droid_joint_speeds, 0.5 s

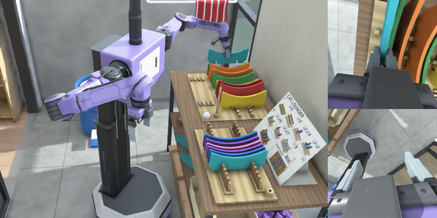R joints 79 101 130 122 -12 -148 86, 328 -428 419, 0 0 -100, 0 -100 0, 94. L joints 85 102 74 56 -54 -66 2, 285 830 174, 26 17 -95, 56 -83 0, 15. Torso joints 829. Base. Camera 838 -1285 1244, -35 73 -59, 89 46 4

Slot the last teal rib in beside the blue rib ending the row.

[0.00, 0.00, -0.01, 0.00, -0.01, 0.01, -0.01, 0.00, -0.22, 0.35, 0.48, 1.02, -0.35, -0.22, 0.87, 0.93, 0.002, 0.000, 0.000, 0.000]
